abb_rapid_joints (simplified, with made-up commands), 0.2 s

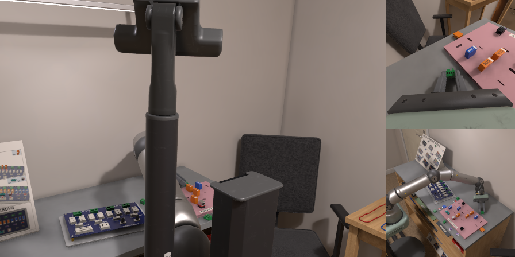R joints 16 65 -16 50 -36 77 110, 597 -415 17, -41 -65 -64, -85 53 0, 21. Torso joints 439. Base. Camera -529 463 625, 75 -61 -25, -62 -78 4
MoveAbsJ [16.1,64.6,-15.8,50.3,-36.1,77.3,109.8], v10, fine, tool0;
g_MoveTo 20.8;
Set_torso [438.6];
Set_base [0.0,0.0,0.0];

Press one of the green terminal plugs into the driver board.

MoveAbsJ [16.1,64.3,-15.8,50.3,-36.1,77.5,109.6], v20, fine, tool0;
g_MoveTo 0.0;
